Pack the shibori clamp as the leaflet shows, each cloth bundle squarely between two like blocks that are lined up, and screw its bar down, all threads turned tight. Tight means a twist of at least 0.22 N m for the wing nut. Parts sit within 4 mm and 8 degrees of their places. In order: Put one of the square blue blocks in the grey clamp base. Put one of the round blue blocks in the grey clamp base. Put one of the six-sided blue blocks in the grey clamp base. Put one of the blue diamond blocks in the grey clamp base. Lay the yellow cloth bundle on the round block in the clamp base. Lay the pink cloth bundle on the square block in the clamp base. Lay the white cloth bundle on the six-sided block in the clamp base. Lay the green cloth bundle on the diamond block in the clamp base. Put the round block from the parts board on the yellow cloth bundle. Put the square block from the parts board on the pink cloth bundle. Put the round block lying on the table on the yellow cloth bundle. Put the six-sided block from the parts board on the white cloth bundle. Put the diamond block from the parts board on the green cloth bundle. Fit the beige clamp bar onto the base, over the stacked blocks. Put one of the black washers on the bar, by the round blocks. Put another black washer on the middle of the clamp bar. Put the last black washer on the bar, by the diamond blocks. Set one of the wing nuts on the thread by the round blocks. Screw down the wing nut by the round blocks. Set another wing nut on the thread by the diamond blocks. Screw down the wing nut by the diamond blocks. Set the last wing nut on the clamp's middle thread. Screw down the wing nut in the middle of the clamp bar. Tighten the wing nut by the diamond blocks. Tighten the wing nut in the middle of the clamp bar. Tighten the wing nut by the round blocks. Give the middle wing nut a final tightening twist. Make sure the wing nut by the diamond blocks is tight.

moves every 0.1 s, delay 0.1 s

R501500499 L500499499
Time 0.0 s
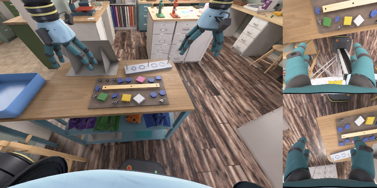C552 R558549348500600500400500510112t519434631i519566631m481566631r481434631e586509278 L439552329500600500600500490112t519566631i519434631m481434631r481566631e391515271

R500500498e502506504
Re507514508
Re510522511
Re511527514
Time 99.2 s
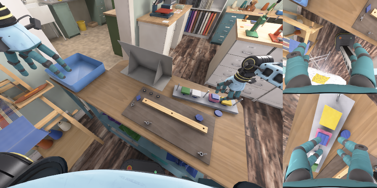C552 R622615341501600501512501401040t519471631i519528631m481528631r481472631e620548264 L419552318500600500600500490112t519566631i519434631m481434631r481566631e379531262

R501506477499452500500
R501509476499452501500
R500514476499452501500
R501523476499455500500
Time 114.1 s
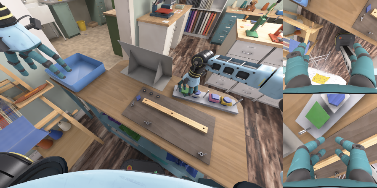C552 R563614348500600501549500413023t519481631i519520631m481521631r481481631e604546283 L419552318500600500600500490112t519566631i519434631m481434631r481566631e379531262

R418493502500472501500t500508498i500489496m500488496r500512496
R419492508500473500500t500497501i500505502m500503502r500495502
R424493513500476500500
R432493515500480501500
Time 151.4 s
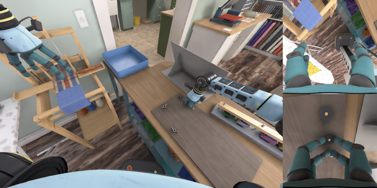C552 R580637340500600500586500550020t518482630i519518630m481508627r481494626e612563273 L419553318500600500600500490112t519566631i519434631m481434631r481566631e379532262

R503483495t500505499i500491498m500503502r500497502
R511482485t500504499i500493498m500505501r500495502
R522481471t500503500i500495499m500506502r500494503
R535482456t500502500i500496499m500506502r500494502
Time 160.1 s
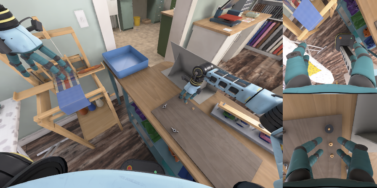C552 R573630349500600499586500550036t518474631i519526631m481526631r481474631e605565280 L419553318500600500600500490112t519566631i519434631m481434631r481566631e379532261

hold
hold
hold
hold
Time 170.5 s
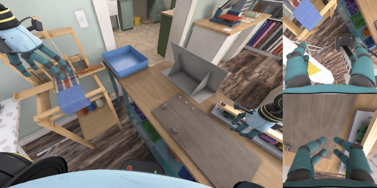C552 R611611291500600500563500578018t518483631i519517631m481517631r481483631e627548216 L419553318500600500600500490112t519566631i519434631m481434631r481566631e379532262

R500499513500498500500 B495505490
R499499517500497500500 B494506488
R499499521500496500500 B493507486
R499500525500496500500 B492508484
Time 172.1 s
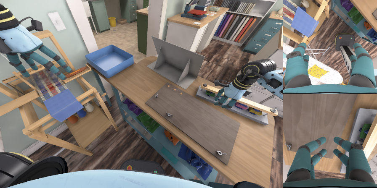C552 R608611327500600499546501589018t518483631i519517631m481517631r481483631e625555253 L419553318500600500600500490112t519566631i519434631m481434631r481566631e379532262

R492500532501494499500e486499530 B490509480
R492500529501495499500e486498528 B491509482
R493499526501495500500e486500525 B492508484
R493499523501496500500e486502524 B492507485
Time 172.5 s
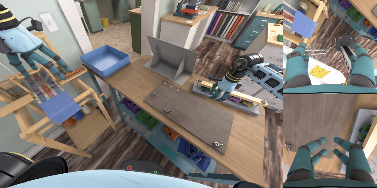C552 R605611337500600499541501591018t518483631i519517631m481517631r481483631e620556262 L419553318500600500600500490112t519566631i519434631m481434631r481566631e379532262

R494499520501497500500e487502521 B493506487
R496500516501497500500e489500517 B495505490
R496500512 B497503493
R497500509 B498502495
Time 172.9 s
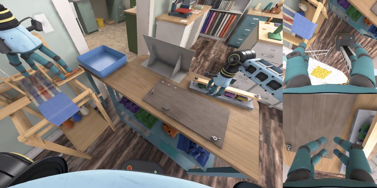C552 R603611345500600500536501593018t518483631i519517631m481517631r481483631e616556270 L419553318500600500600500490112t519566631i519434631m481434631r481566631e379532262

hold
hold
hold
R500490494
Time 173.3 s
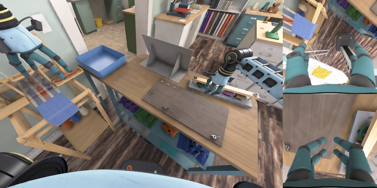C552 R602611347500600500535500594018t518483631i519517631m481517631r481483631e615556271 L419553318500600500600500490112t519566631i519434631m481434631r481566631e379532261

R499483487
R498489472500498500500
R497502456500497500500
R497516443500496500500
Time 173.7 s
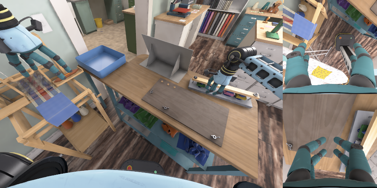C552 R602608344500600500535500594018t518483631i519517631m481517631r481483631e617555268 L419553318500600500600500490112t519566631i519434631m481434631r481566631e379532261

R497523435499495500500
R496526431499495501500
R495527429499494501500
R495528429499494501500
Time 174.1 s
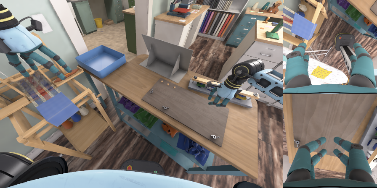C552 R601614326501600501530499595018t518483631i519517631m481517631r481483631e625555253 L419553318500600500600500490112t519566631i519434631m481434631r481566631e379532262

R495528430499494501500
R495527432499495501500
R495524437499496501500
R496520446499496501500
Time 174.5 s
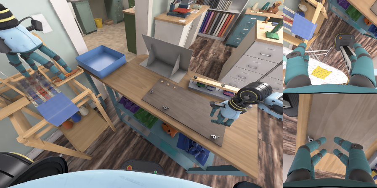C552 R600622305500600501524499597018t518483631i519517631m481517631r481483631e628553234 L419553318500600500600500490112t519566631i519434631m481434631r481566631e379531262

R497516456
R498510472
hold
R499502494
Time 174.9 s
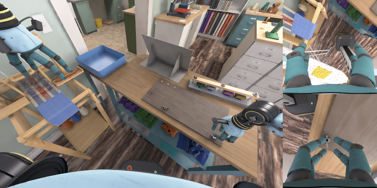C551 R599628290500600501521499598018t518483631i519517631m481517631r481483631e628549223 L419553318500600500600500490112t519566631i519434631m481434631r481566631e379531262

R500501498499500500500
hold
hold
R500507499
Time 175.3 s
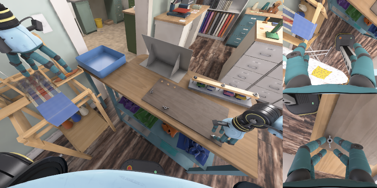C552 R599629289500600500521500598018t518483631i519517631m481517631r481483631e628549222 L419553318500600500600500490112t519566631i519434631m481434631r481566631e379531262

R500515499500499500500
R500520499
R500519499t500505500i500495500m500496500r500504500
R500514498
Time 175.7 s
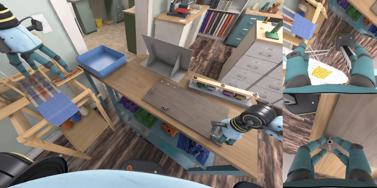C551 R599632289500600500521500598018t518483631i519517631m481517631r481483631e628550224 L419553318500600500600500490112t519566631i519434631m481434631r481566631e379531262

R500509499t500505500i500495500m500496500r500505500
Rt500506500i500495500m500496500r500505500
Rt500505500i500495500m500496500r500505500
Rt500506500i500495500m500496500r500505500
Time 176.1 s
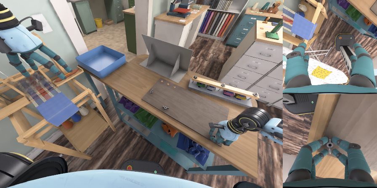C552 R599636288500600500520500598006t518489631i519512631m481513631r481488631e628551225 L419553318500600500600500490112t519566631i519434631m481434631r481566631e379531262

Rt500503500i500495500m500496500r500505500
Rt500500499i500500499m500496500r500505500
Rt500503499i500497499m500499500r500501500
R501494500t500513494i500483491m500485493r500515492
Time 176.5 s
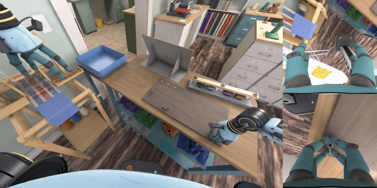C551 R599636289500600500520500598001t518492632i519510632m481510631r481492632e628551225 L419553318500600500600500490112t519566631i519434631m481434631r481566631e379531262

R504482502t500521488i500470482m500473483r500527482
R514473509500502499500t500525484i500463474m500466476r500534475
R528470519500506499500r500532476
R542471529500510500500t500523486
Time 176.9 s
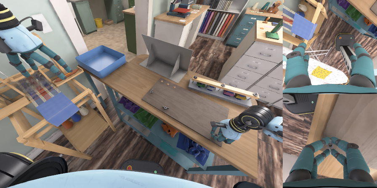C552 R600632289500600500520500598000t518495630i519509631m481508630r481494630e628550224 L419553318500600500600500490112t519566631i519434631m481434631r481566631e379531262

R552473536500513500500
R556473540500515500500
R558474541500516500500
R559473541500517499500
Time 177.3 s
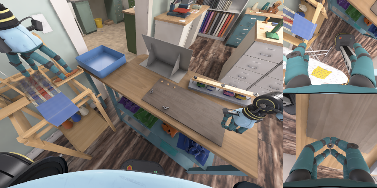C552 R615624300500600499532501595000t518495630i519508631m481508630r481494630e628550227 L419553318500600500600500490112t519566631i519434631m481434631r481566631e379531262

R559474541500517499500
R558474540501516499500e498506541
R555476539501515499500e494504544
R550478535501513499500
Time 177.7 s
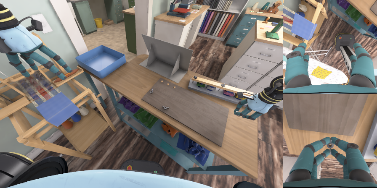C552 R631616312499600499547501588000t518495630i519508631m481508630r481494630e628553238 L419553318500600500600500490112t519566631i519434631m481434631r481566631e379532262

R542481529501510498500
R530486520
R517492511500503498500
R507496504
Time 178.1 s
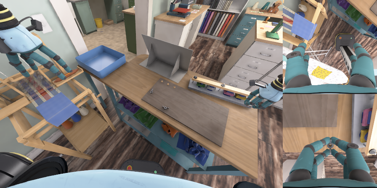C552 R648609324498600500559501581000t518495630i519508631m481508630r481494630e625554250 L419553318500600500600500490112t519566631i519434631m481434631r481566631e379532262

hold
hold
hold
hold
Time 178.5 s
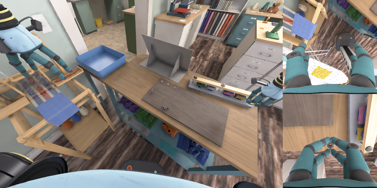C552 R650609325500600499560501580000t518495630i519508631m481508630r481494630e625554253 L419553318500600500600500490112t519566631i519434631m481434631r481566631e379532262

R499499498
R498499496 B502498501
R497499493501501500500 B503497502
R497500491 B505496503
R496500488500501500500 B506495504
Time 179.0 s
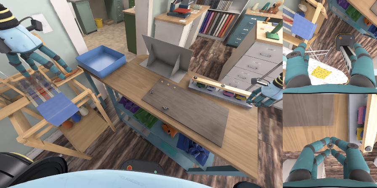C551 R650608325500600500560500580000t518495630i519508631m481508630r481494630e626554252 L419553318500600500600500490112t519566631i519434631m481434631r481566631e380532262

R495499486 B507493505
R494500484500501500500 B508492505
R494499481500502500500 B509491505
R493500479 B510491506
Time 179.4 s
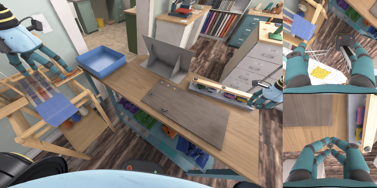C552 R648608321500600500561500579000t518495630i519508631m481508630r481494630e627553247 L419553318500600500600500490112t519566631i519434631m481434631r481566631e379532262

R491499478500502501500 B511490507
R490499477 B511490507
R489499476500502501500t500522487i500464474m500467476r500531477 B512489508
R489499474 B512489508
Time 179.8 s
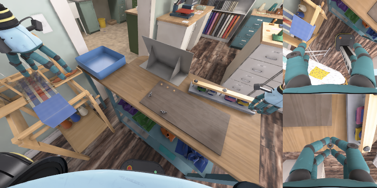C552 R645609314500600500563500578000t518495630i519508631m481508630r481494630e628552239 L419553318500600500600500490112t519566631i519434631m481434631r481566631e379531262

R489499474500502500500 B512489508
R489500474499502500500 B512489508
R489499474499502500500 B513488508
R489499475499502501500 B512489507
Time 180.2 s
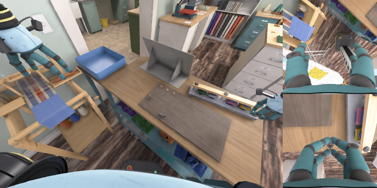C552 R643609307500600501564499577000t518495630i519508631m481508630r481494630e629550231 L419553318500600500600500490112t519566631i519434631m481434631r481566631e380531262

R490500477500502501500 B511490507
R489499477500502501500 B511490507
R489498478500502500500 B510490507
R490499480 B509491506
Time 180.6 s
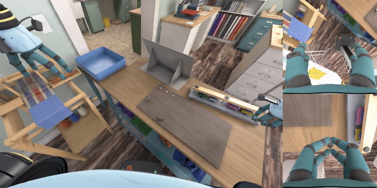C552 R639609300500600500566500575000t518495630i519508631m481508630r481494630e628548224 L419553318500600500600500490112t519566631i519434631m481434631r481566631e379531262

R491500482500502500500 B508492505
R492499484 B508493504
R493499486 B506495504
R494499489e498500490 B505496503
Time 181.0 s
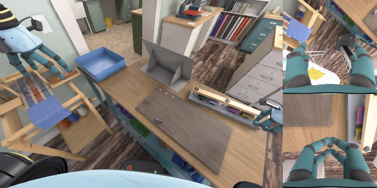C552 R636609293501600500567499574000t518495630i519508631m481508630r481494630e627547217 L419553318500600500600500490112t519566631i519434631m481434631r481566631e379531262

R495499491e499503494 B504497503
R496499493499501501500e499502496
B501499501
hold
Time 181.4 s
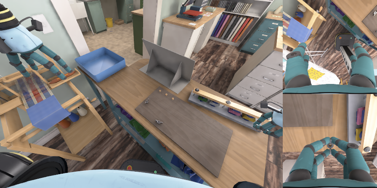C552 R635609290500600500568500574000t518495630i519508631m481508630r481494630e626547214 L419553318500600500600500490112t519566631i519434631m481434631r481566631e379532262

R499499499500500500500
hold
hold
R501490500
R506482501500501500500
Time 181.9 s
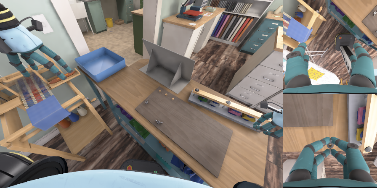C552 R635609290500600499568500573000t518495630i519508631m481508630r481494630e626547214 L419553318500600500600500490112t519566631i519434631m481434631r481566631e379531262

R519483505500504500500
R533491510500506500500
R546501514500509500500
R554507517500512500500t500521488i500464473m500467475
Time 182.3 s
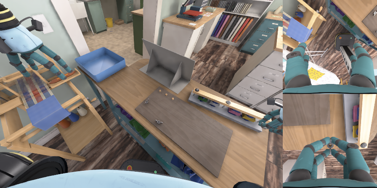C551 R640604291500600499570501571000t518495630i519508631m481508630r481494630e627547216 L419553318500600500600500490112t519566631i519434631m481434631r481566631e379532262

R558511518500514499500
R558512518501514499500
R555512517501513498500
R551510515501511498500
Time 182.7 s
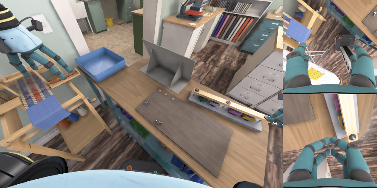C552 R655607297498600499578502563000t518495631i519508631m481508630r481494630e628550227 L419553318500600500600500490112t519566631i519434631m481434631r481566631e379532262

R543508513500509498500
R534507510500507498500
R521504506
R511502503
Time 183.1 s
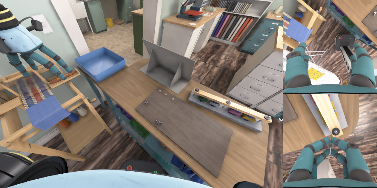C552 R671610302498600500585502552000t518495631i519508631m481508630r481494630e628553240 L419553318500600500600500490112t519566631i519434631m481434631r481566631e379532262

hold
hold
hold
hold
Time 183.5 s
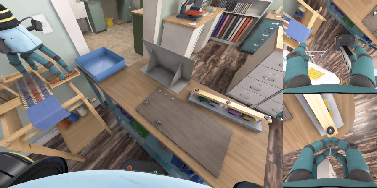C552 R675611303500600500586501550000t518495631i519508631m481508630r481494630e627553243 L419553318500600500600500490112t519566631i519434631m481434631r481566631e379532262

R496501505
R492502511501500499500
R489503517
R489504518
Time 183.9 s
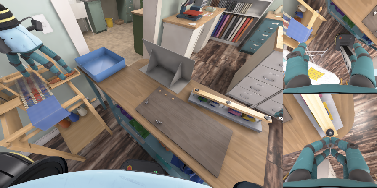C552 R673612305500600500586500550000t518495631i519508631m481508630r481494630e627554244 L419553318500600500600500490112t519566631i519434631m481434631r481566631e379532262

R492505513
R495507507
R498507502
R499507499
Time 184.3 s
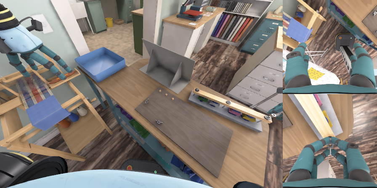C552 R671614309501600500586499550000t518495631i519508631m481508630r481494630e626555247 L419553318500600500600500490112t519566631i519434631m481434631r481566631e379532262

R499506499
R499506499
R499507499
R499507499
